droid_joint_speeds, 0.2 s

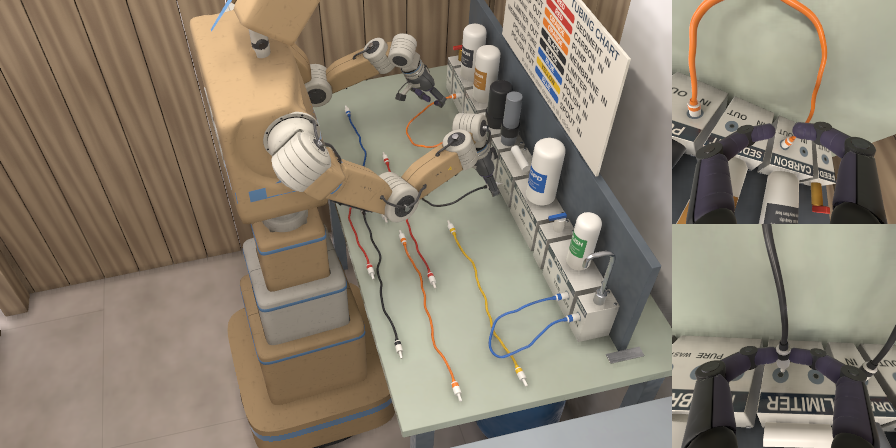R joints 39 -6 -18 68 -29 -90 -38, 535 -132 64, 31 -2 -95, 7 100 0, 9, tips 0 -14 129, 0 12 130. L joints 27 0 -13 96 -24 -99 -28, 504 203 102, 42 6 -90, -43 89 -14, 17, tips 0 17 130, 0 -17 131. Torso joints 600. Base. Camera -135 -1323 1428, 14 66 -74, 96 -28 -7

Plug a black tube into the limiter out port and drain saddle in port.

[0.00, 0.02, -0.02, -0.01, 0.02, 0.04, 0.02, 1.00, 0.000, 0.000, 0.000, 0.000, 0.000, 0.000, 0.00, 0.00, 0.00, 0.00, 0.00, 0.00, 0.00, 0.86, 0.000, 0.000, 0.000, 0.000, 0.000, 0.000, 0.000, 0.000, 0.000, 0.00]
